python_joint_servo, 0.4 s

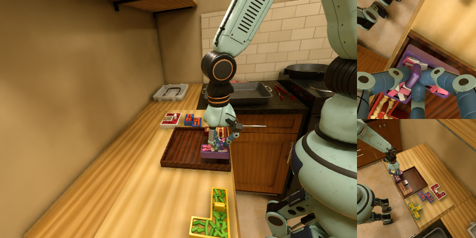R joints -26 14 131 -11 32 19, 307 140 104, -2 -6 -100, 96 28 -3, 9, tips 0 -17 146, 8 7 143, -7 7 143. Torso joints 291. Base. Camera 191 582 439, 46 -76 -46, -88 -46 -11
arm.servo_j([-0.448, 0.238, 2.279, -0.185, 0.564, 0.325])
arm.gripper.move(0.009)
arm.move_thumb(0.000, -0.017, 0.146)
arm.move_index(0.008, 0.007, 0.143)
arm.move_middle(-0.007, 0.007, 0.143)
torso.move(0.291)
base.move(0.000, 0.000, 0.000)

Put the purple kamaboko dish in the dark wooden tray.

arm.servo_j([-0.456, 0.258, 2.281, -0.207, 0.538, 0.369])
arm.gripper.move(0.000)
arm.move_thumb(0.000, -0.008, 0.141)
arm.move_index(0.003, 0.001, 0.140)
arm.move_middle(-0.001, 0.000, 0.139)
